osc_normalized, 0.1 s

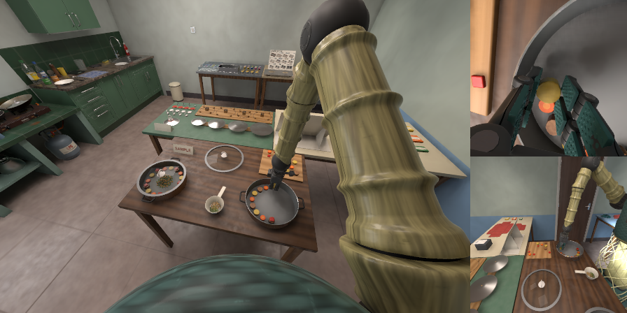R 659 -253 63, 16 -7 -99, -92 36 -17, 28. Camera 132 -5 803, 72 -3 -69, -4 -100 0

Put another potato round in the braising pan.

[0.008, -0.004, -0.058, 0.000, 0.000, 0.000, 0.55]
